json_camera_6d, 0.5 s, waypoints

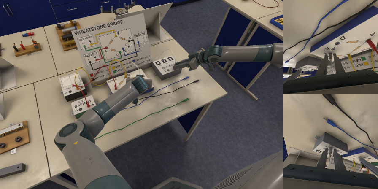R 216 -179 1061, -61 10 79, -55 67 -51, 24. L -10 -77 1005, 2 -15 99, -100 -6 1, 24. Base. Camera 828, 3 -59 -81
{"right": {"position": [0.216, -0.179, 1.061], "rotation": [0.574, 0.740, 0.352, -0.548, 0.666, -0.506], "gripper": 0.024}, "left": {"position": [-0.010, -0.077, 1.005], "rotation": [-0.054, 0.987, 0.150, -0.998, -0.057, 0.015], "gripper": 0.024}, "base": [0.000, 0.000, 0.000]}

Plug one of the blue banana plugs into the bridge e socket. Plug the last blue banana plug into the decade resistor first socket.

{"right": {"position": [0.283, -0.184, 0.978], "rotation": [0.767, 0.582, 0.269, -0.434, 0.780, -0.451], "gripper": 0.024}, "left": {"position": [-0.026, -0.049, 0.887], "rotation": [-0.204, 0.977, -0.053, -0.979, -0.204, 0.002], "gripper": 0.024}, "base": [0.000, 0.000, 0.000]}
